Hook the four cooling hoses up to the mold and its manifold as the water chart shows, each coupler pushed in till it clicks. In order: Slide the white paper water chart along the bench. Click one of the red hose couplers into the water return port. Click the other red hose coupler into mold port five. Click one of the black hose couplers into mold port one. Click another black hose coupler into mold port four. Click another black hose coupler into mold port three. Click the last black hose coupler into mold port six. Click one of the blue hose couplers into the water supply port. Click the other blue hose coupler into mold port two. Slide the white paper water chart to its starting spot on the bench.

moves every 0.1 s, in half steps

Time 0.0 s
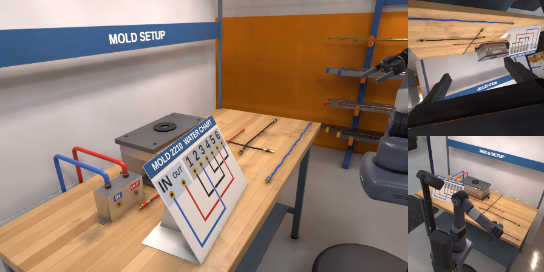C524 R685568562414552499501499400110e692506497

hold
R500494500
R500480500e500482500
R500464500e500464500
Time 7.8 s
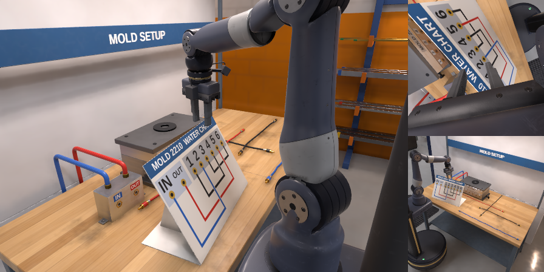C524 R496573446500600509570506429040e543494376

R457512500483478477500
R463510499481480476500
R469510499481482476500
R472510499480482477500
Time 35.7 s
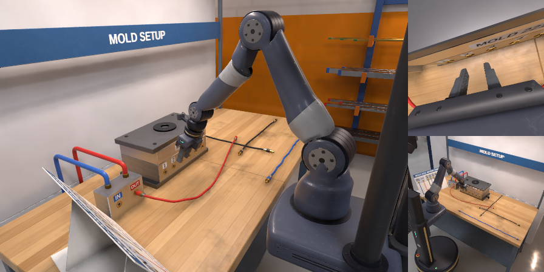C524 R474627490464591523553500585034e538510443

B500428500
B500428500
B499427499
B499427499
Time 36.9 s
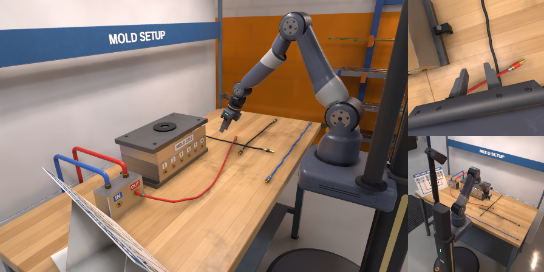C524 R520627567464591523553500585034e583509518

B500460499
B500466500
B500472500
B500479500
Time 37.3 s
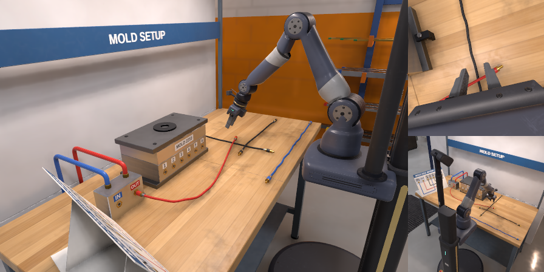C524 R527627579464591523553500585034e591509531

B500486500
hold
hold
hold
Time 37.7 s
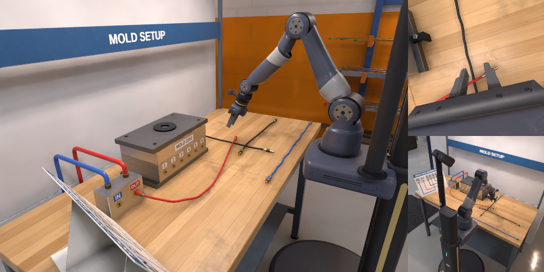C524 R528627581464591523553500585034e593509534

hold
hold
R506502500496514502500
R510504501492530503500
R511504499490536502500
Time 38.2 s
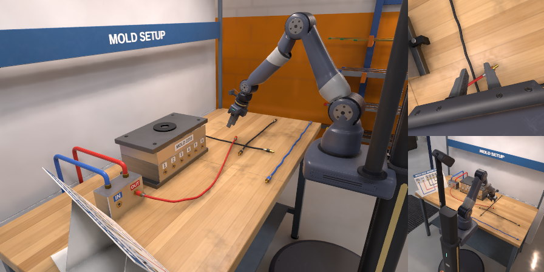C524 R529628581466591524562503579034e593510534

R511504499490536502500
R511506499490536502500
R511506499490536502500
R511504499492534503500
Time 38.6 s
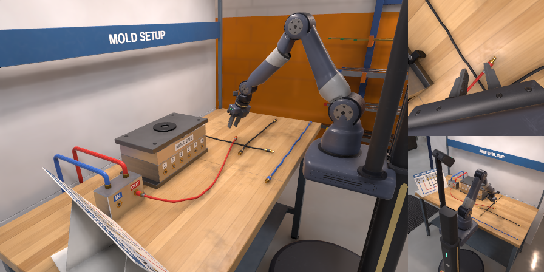C524 R531629581471592525580509559034e592510533

R511504499493534502500
R511506499493536502500
R510506501494538500500
R508506499496538499500
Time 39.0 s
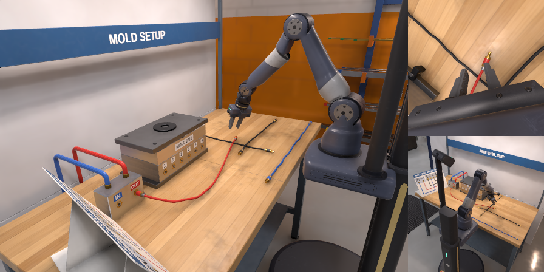C524 R533631581477593527593513535034e591510533

R507504498497536500500
R508504497500536497500
R508504497501536493500
R507504495501534490500
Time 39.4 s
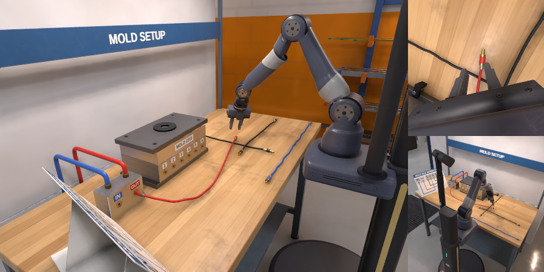C524 R535632580487594531599511508034e588512532

R505504494504534490500
R505506494506534490500
R502508494508534488500
R504516495508528488500
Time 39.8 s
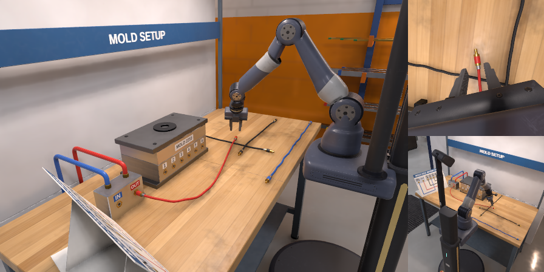C524 R535633579501594535599504486034e582515531

R504520495507518492500
R503512497503508497500
hold
R503498500500500500500
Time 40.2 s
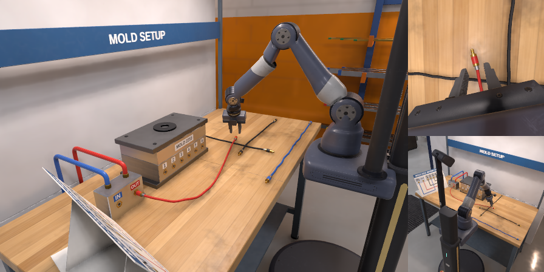C524 R535636578510592538597500475034e579518530

hold
R503502500500500500496
R500520497496500502500
R498540496492500503500
R497546497493500502500
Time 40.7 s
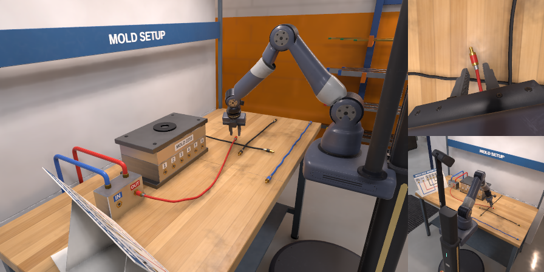C524 R535641578509593535597500474030e577520532

R498540499494500500500
R501530498
R503518500
R503508500
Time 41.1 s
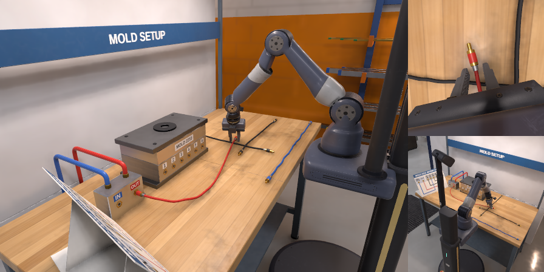C524 R535648578509594533597500474030e574524534

hold
R501500498500500500470
hold
R503500500
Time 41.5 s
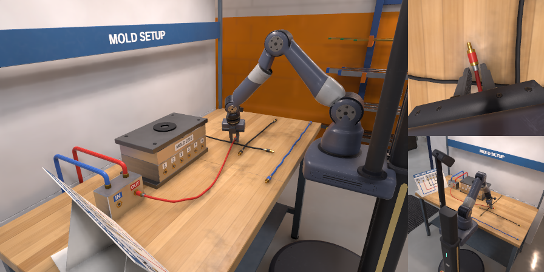C524 R534648578509594533597500474016e573525534

hold
hold
hold
R503498500
R503492500
